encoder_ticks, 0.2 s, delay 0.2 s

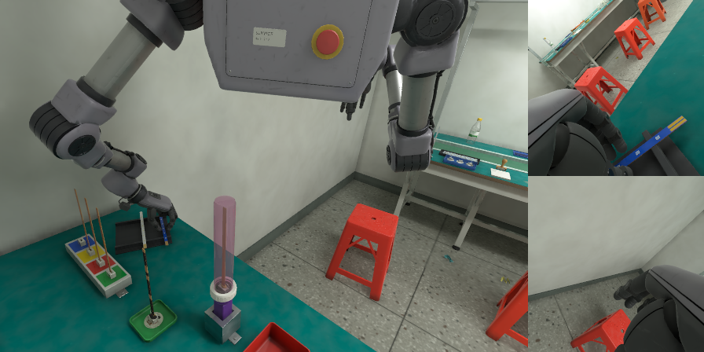R joints 18 16 125 -164 104 -170, 479 -200 416, 0 0 -100, 100 0 0, 96, tips 15 -12 123, 26 105 124, 5 106 125, -16 106 122, -40 102 103. L joints -31 36 87 87 -48 -94, 184 380 29, 3 -5 -100, -50 87 -6, 15, tips 15 -32 125, 22 -62 125, 5 -62 125, -11 -40 66, -27 -37 59. Torso joints 680. Base. Camera -568 -18 643, 89 8 -44, 13 -99 8
2248,2235,3468,183,3232,110,96,15,-12,123,26,105,124,5,106,125,-16,106,122,-40,102,103,1696,2453,3042,3038,1504,977,15,15,-32,125,22,-62,125,5,-62,125,-11,-40,66,-27,-37,59,680,0,0,2048

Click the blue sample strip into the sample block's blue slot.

2247,2235,3468,183,3232,110,96,15,-12,123,26,105,124,5,106,125,-16,106,122,-40,102,103,1705,2445,3027,3036,1499,967,14,15,-32,125,21,-62,125,5,-61,125,-12,-40,66,-27,-37,59,680,0,0,2048
